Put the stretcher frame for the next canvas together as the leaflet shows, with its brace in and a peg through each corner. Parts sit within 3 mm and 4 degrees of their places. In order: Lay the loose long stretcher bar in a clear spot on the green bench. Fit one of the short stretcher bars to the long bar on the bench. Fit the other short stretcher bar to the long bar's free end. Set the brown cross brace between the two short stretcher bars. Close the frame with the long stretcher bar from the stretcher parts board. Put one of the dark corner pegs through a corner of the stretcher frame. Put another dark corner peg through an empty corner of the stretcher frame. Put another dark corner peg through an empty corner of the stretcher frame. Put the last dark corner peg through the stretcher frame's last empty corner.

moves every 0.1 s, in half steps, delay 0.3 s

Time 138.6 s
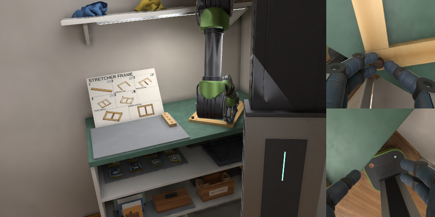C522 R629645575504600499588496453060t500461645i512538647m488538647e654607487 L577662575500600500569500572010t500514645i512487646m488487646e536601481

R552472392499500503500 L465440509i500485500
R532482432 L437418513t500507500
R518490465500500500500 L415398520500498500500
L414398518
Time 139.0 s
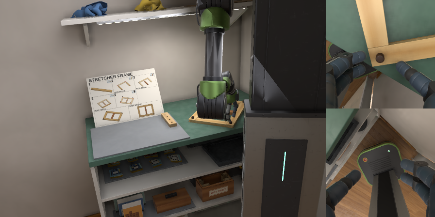C522 R641639551500600500588500453060t500461645i512538647m488538647e654603461 L576657575500600500569500572050t500535645i512467647m488467647e536601481

L427414516
L452444507
L473470503
hold
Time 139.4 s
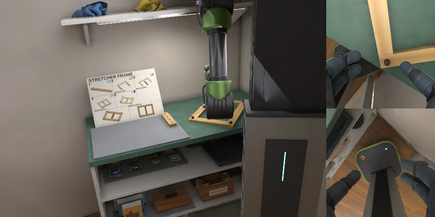C522 R644637545500600501588500453060t500461645i512538647m488538647e650600453 L564643578501600500568499573059t500539645i512462646m488463646e542601480

hold
hold
L500498500
hold
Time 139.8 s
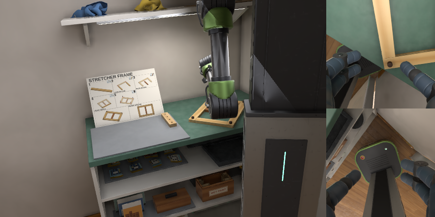C522 R644637545500600500588500453060t500461645i512538647m488538647e650600453 L560637579500600500568500573059t500539645i512462646m488463646e546602482

hold
hold
R500502500 L501500502
hold
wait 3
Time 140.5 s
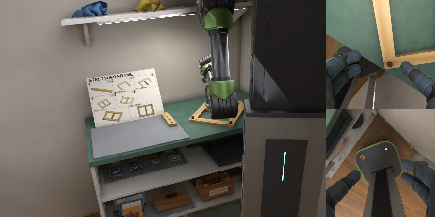C522 R644637545500600500588500453060t500461645i512538647m488538647e650600453 L560637579500600500568500573059t500539645i512462646m488463646e546602482

hold
hold
hold
hold
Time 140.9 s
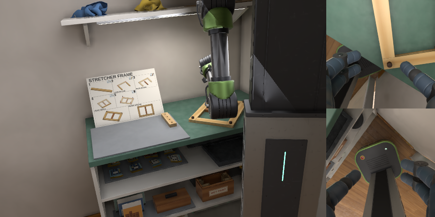C522 R644638545500600500588500453060t500461645i512538647m488538647e650600453 L560637579500600500568500573059t500539645i512462646m488463646e546602483

hold
hold
hold
hold
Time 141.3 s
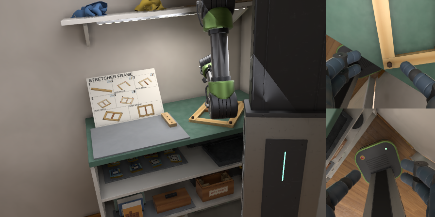C522 R644638545500600500588500453060t500461645i512538647m488538647e650600453 L560637579500600500568500573059t500539645i512462646m488463646e546602483

done
